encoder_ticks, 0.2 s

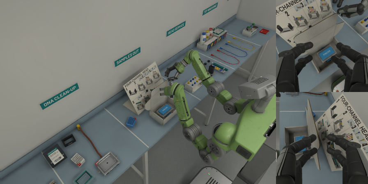R joints 7 48 44 37 92 -128 68, 716 -96 307, 33 67 -66, 94 -23 24, 24, tips 18 -20 147, 18 20 147, -18 20 147, -18 -20 147. L joints -9 11 79 60 67 -139 126, 611 50 319, 60 -33 -73, -56 -83 -8, 52, tips 18 40 147, 18 -28 147, -18 -31 147, -18 31 147. Torso joints 679. Base. Camera -82 919 1429, 54 -46 -71, -68 -73 -5
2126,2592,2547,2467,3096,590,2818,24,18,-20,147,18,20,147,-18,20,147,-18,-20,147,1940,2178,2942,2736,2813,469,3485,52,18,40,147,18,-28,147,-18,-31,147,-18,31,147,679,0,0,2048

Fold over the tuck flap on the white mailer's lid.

2126,2589,2548,2469,3095,591,2818,24,18,-20,147,18,20,147,-18,20,147,-18,-20,147,1994,2230,2931,2692,2914,463,3398,36,18,28,147,18,-23,147,-18,-20,147,-18,20,147,680,0,0,2048
